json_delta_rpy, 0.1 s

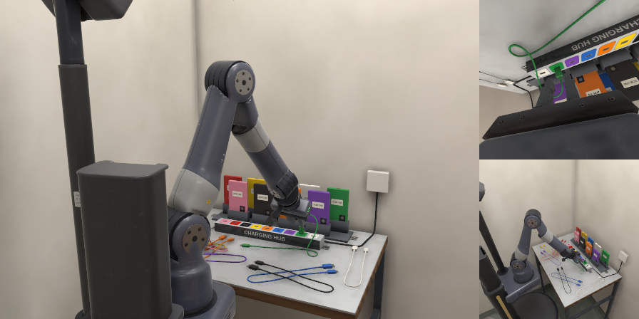R 495 -207 88, 66 -10 -75, 23 97 7, 23. Base. Camera -803 -391 590, 94 27 -22, 27 -96 -1

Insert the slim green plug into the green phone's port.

{"arm": {"position": {"x": -4.5, "y": 5.0, "z": 4.0}, "rotation": {"roll": 5.5, "pitch": -0.9, "yaw": -2.5}}}
